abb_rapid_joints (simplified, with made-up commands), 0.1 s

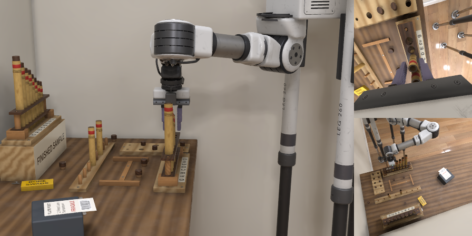R joints -26 100 98 137 89 77 0, 489 -221 891, 0 -1 -100, -94 33 0, 33. Torso joints 656. Base. Camera 898 1299 1308, -26 -93 -24, -96 27 -1
MoveAbsJ [-26.0,99.7,98.2,136.6,89.3,76.7,-0.3], v10, fine, tool0;
g_MoveTo 33.1;
Set_torso [656.2];
Set_base [0.0,0.0,0.0];

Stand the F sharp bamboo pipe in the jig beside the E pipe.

MoveAbsJ [-26.0,99.9,97.9,136.6,89.0,76.8,-0.3], v20, fine, tool0;
Set_base [0.0,0.2,0.0];
